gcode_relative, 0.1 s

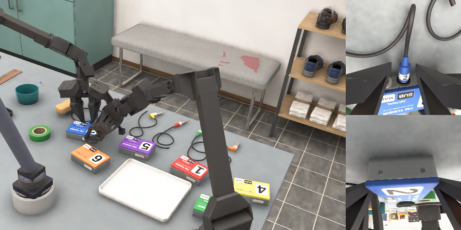R 290 44 25, -17 69 -71, -97 -23 0, 66. L 332 90 22, -21 -28 -94, 22 -95 23, 29. Camera -539 -584 748, 77 34 -53, 45 -89 9

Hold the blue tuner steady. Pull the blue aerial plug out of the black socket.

T1 G91 G1 X0.0 Y0.4 Z-0.3 A0.1 B0.0 C0.1 S63.3
T2 G91 G1 X-0.5 Y-0.5 Z-1.3 A0.0 B0.0 C0.0 S25.9
